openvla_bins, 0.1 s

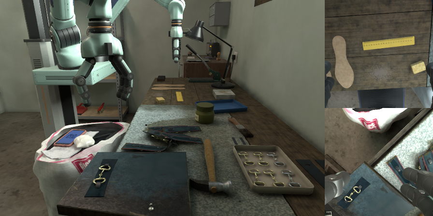R -164 -36 638, 1 94 33, 78 -21 58, 87, tips 0 -60 177, 15 49 177, -15 49 177. L 83 -300 1290, 1 95 32, -7 32 -95, 152, tips 0 92 177, 15 -91 178, -15 -91 178. Camera 357, -1 -95 -32

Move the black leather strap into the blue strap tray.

129 136 117 129 140 132 114 128 130 128 128 126 124 128 126 124 128 128 128 128 128 128 255 128 128 128 128 128 128 128 128 128
